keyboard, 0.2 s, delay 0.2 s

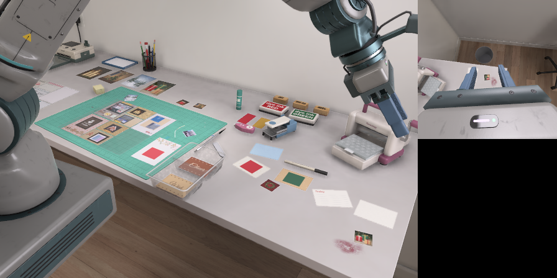R 330 306 569, 56 80 -22, -37 0 -93, 48. Camera 602, 0 52 86, 100 -1 0

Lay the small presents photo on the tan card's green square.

> f12
